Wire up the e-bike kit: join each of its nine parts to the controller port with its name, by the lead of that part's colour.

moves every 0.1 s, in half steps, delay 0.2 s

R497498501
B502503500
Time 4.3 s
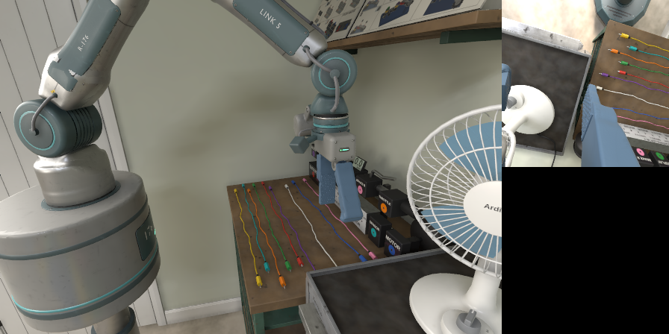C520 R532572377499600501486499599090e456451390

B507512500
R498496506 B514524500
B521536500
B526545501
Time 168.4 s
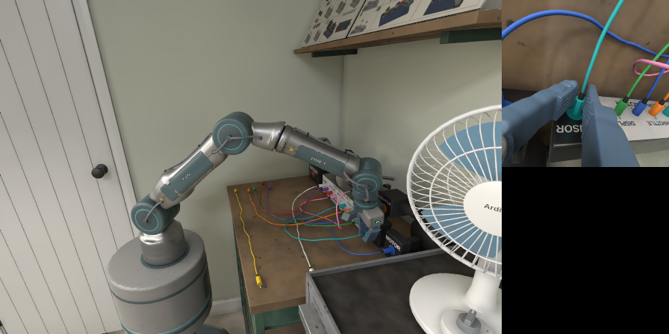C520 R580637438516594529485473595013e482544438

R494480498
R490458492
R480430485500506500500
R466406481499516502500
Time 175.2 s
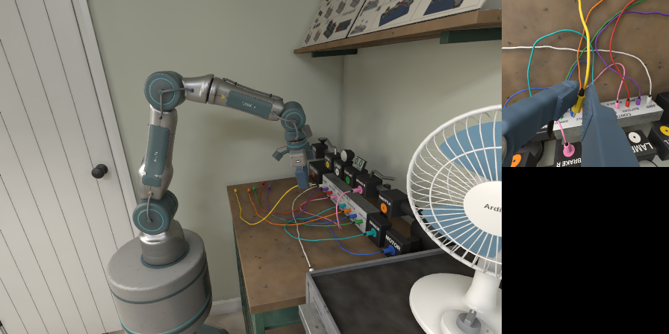C520 R538603468516598515517482597011e436513455

R568570575497468495500
R558594548499480496500
R547606524501490498500
R537600510
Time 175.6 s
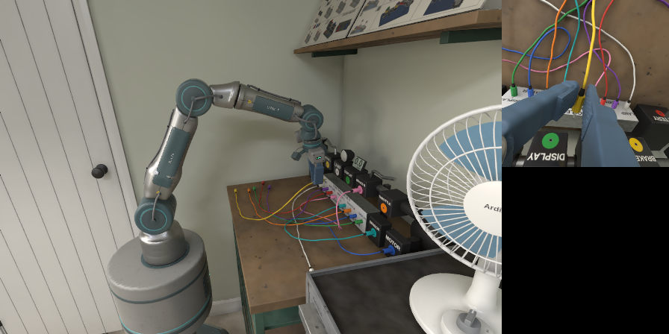C520 R552612487513598515487487598011e454521462

R530584505
R522558503
R516536501
R508516501
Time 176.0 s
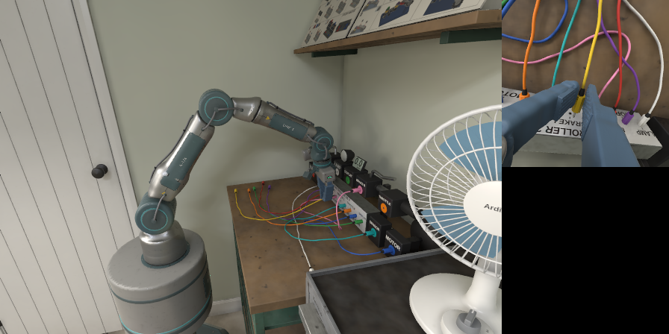C520 R561632491512598516482487598011e467529465

hold
R498498499
hold
hold
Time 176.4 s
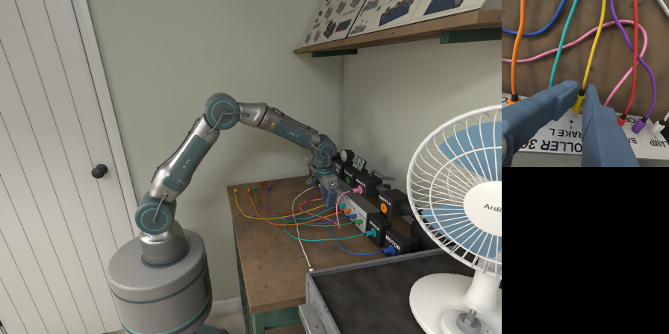C520 R563637491513598516482487598011e471532466

hold
hold
R499496497
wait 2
R498498499
hold
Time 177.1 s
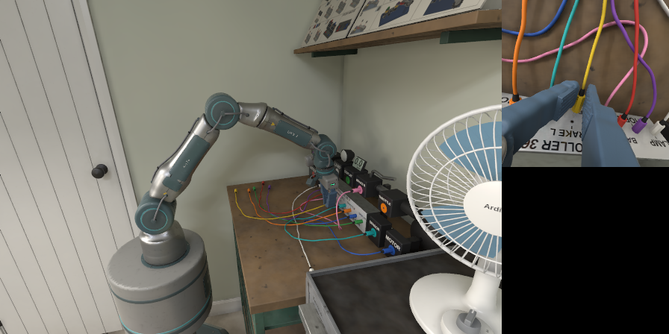C520 R564637491513598516482487598011e471532465

R500498500500498500500
R503496499
R504496499499498502500
R504496499499498502500
R506498502
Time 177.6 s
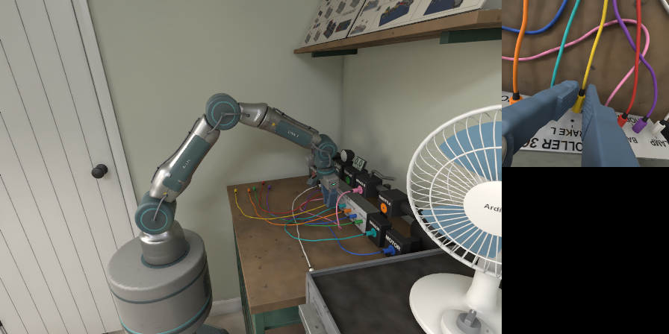C520 R564637491513598516481487597011e471532465

R508496501
R508496501
R506496500
R504494501
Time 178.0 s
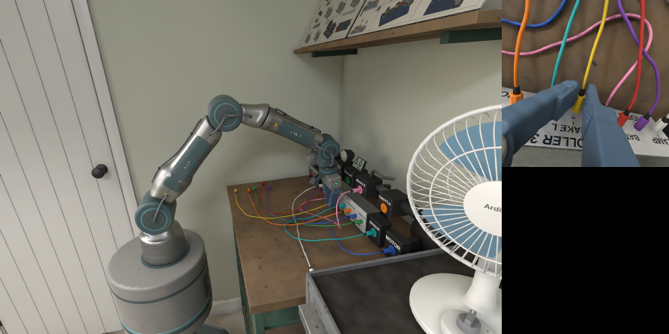C520 R566637491512598516481487597011e473534466

R504492499
R506490500
R508490501
R508492501
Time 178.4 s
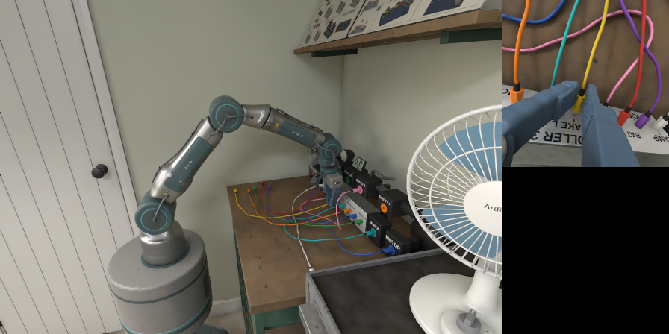C520 R567636491511598516481487597011e474534466

hold
hold
R498498499500500500500
hold
hold
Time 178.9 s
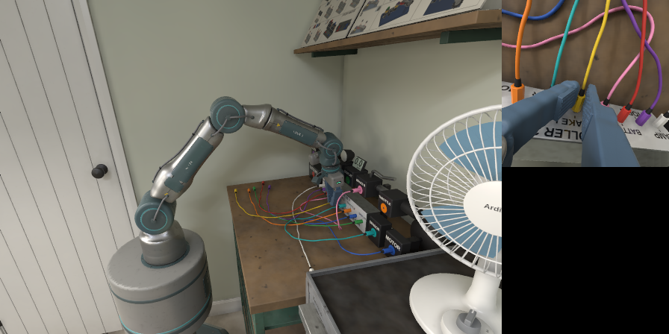C520 R568636491511598516481487597011e474535466

hold
R498498499500500500506
hold
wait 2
R498498499501500498500
